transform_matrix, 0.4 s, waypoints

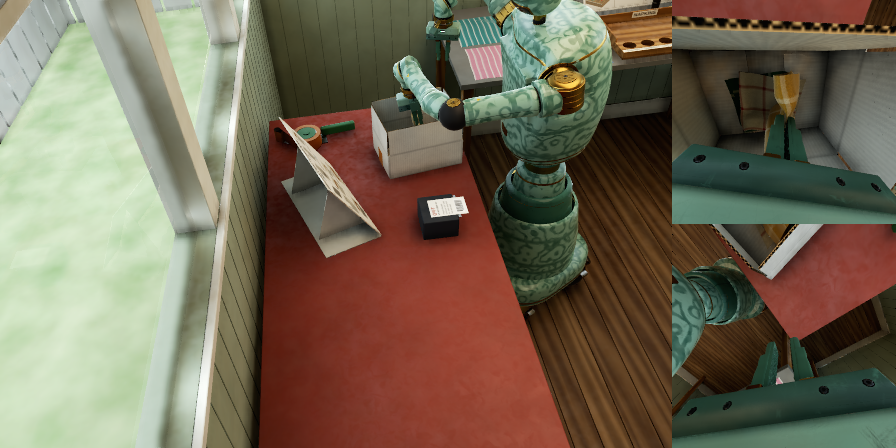R 320 -248 260, 0 1 -100, 93 -38 0, 19. L 445 -44 135, -17 4 -99, -98 10 17, 3. Base. Camera 749 1659 1353, 2 -72 -70, -99 8 -11
right matrix: 0.378 0.926 0.003 0.320 0.926 -0.378 0.014 -0.248 0.014 -0.002 -1.000 0.260; gripper: 0.019
left matrix: -0.104 -0.981 -0.165 0.445 -0.994 0.099 0.039 -0.044 -0.022 0.168 -0.985 0.135; gripper: 0.003
base: 0.000 0.000 0.000

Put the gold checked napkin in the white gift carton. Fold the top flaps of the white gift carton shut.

right matrix: 0.378 0.926 0.003 0.320 0.926 -0.378 0.014 -0.247 0.014 -0.002 -1.000 0.260
left matrix: 0.066 -0.997 -0.032 0.485 -0.996 -0.068 0.062 -0.042 -0.064 0.028 -0.998 0.094; gripper: 0.005
